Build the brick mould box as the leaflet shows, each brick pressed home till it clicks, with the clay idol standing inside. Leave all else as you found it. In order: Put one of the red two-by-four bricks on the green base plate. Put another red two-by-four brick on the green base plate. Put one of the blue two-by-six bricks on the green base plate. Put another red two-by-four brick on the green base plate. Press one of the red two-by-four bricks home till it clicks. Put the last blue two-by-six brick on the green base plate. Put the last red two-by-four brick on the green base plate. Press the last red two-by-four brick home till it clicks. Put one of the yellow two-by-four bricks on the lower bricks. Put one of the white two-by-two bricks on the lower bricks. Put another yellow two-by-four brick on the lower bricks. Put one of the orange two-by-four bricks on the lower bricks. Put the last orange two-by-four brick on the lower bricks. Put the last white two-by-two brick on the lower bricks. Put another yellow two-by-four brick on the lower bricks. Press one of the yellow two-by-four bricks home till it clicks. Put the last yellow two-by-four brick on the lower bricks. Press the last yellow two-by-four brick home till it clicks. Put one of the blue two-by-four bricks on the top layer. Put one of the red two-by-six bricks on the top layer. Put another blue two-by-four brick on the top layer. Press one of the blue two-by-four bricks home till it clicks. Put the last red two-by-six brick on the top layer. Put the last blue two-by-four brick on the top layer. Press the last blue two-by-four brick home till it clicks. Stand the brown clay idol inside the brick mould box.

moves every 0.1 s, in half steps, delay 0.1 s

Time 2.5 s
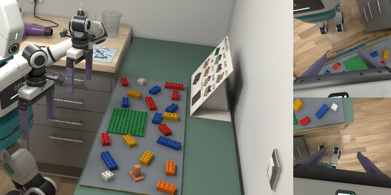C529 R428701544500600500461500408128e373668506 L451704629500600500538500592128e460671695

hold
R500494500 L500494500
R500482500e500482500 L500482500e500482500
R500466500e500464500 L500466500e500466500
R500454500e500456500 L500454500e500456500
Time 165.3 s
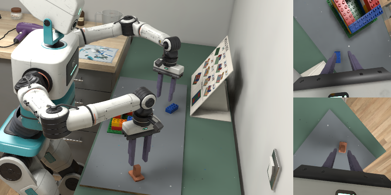C529 R515733548500600500413500450045e450671511 L547732666498600500415499552048e497670721

L557534529500514496500
L534530517502508496500
L515518506
hold
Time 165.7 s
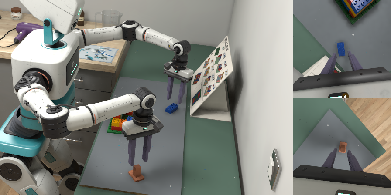C529 R515733548500600500413500450045e450671511 L556738671499600500419499558048e498673719

hold
hold
L500526500
L500548500500500500495
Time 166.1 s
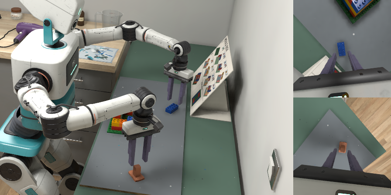C529 R515733548500600500413500450045e450671511 L556739671500600500419500558048e498673718

L500544500e502514501
L500524500e499502502
L501510498
hold
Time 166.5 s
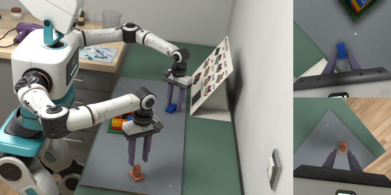C529 R515733548500600500413500450045e450671511 L556747671500600500419500558043e498676719

hold
L498500499500500500460
L498500499500500500460
L500500500500500500490
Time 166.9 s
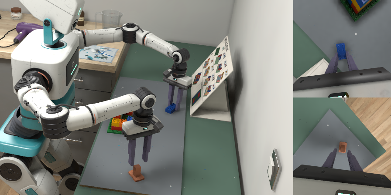C529 R515733548500600500413500450045e450671511 L556747671500600500419500558030e498676719

L502500501500500500490
L500498500500500500490
hold
L500500500
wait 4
L497476496500502500500
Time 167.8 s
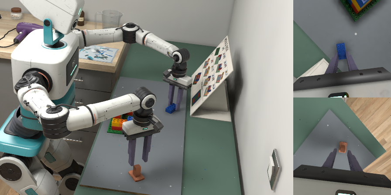C529 R515733548500600500413500450045e450671511 L556747671500600500419500558030e498676719

L489452490500506500500
L473440475500514500500
L456440459500522500500
L442446447500530500500
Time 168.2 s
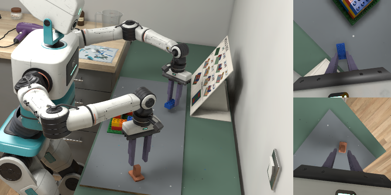C529 R515733548500600500413500450045e450671511 L553738668500600500422500563030e498672719

L434456441499534502500
L431466437499534502500
L432472436501534503500
L431478437501536503500
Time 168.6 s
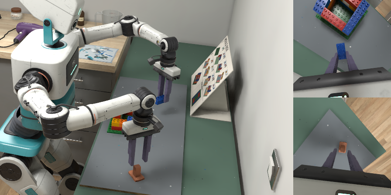C529 R515733548500600500413500450045e450671511 L539728655501600500440501580030e497667718

L431484437499536502500
L431488437499534502500
L430490435500534500500
L432492436500536500500
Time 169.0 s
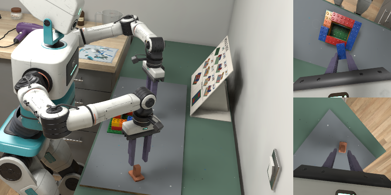C529 R515733548500600500413500450045e450671511 L524724641500600500464500593030e497664711

L431496437499536502500e501488458
L431502437499534502500
L433508438499534502500
L442518447500530500500
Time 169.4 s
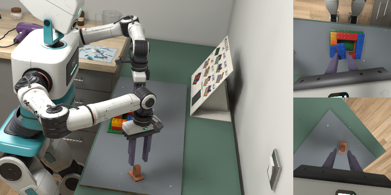C529 R515733548500600500413500450045e450671511 L508723627500600500490500600030e498662701

L456524459498522499500
L475522478497512501500
L492516494499504502500
L500510500
